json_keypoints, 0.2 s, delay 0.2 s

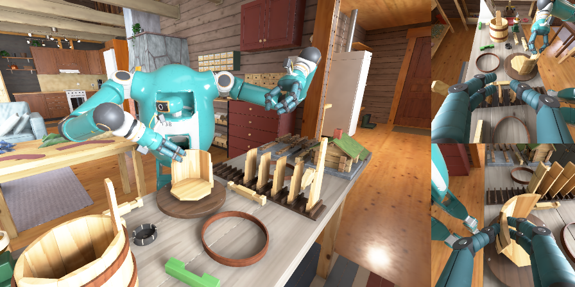R 430 12 126, -34 69 -64, 85 51 10, 6, tips 0 -12 145, 12 12 147, -12 11 147. L 457 317 278, 39 -67 -64, -87 -50 -1, 22, tips 0 20 145, 12 -19 147, -12 -19 147. Base. Camera 1045 46 364, -94 14 -31, 15 99 -1
{"right": {"points": [470.9, -71.3, 202.7, 418.8, 5.0, 125.0, 440.9, 18.2, 127.5], "thumb": [0.0, -11.8, 145.0], "index": [11.5, 11.6, 147.4], "middle": [-11.5, 10.7, 146.9]}, "left": {"points": [409.9, 397.1, 354.4, 438.4, 306.8, 277.8, 474.9, 327.8, 278.2], "thumb": [0.0, 20.2, 145.4], "index": [11.5, -19.0, 146.7], "middle": [-11.5, -19.0, 146.7]}, "base": [0.0, 0.0, 0.000]}

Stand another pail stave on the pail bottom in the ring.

{"right": {"points": [470.3, -70.6, 201.8, 413.3, 2.6, 123.4, 445.5, 22.0, 127.1], "thumb": [0.0, -19.7, 144.6], "index": [11.5, 18.1, 146.6], "middle": [-11.5, 17.8, 146.5]}, "left": {"points": [410.1, 397.5, 353.9, 438.3, 306.8, 277.5, 475.3, 328.1, 277.9], "thumb": [0.0, 20.7, 146.2], "index": [11.5, -19.3, 146.9], "middle": [-11.5, -19.3, 146.9]}, "base": [0.0, 0.1, 0.000]}
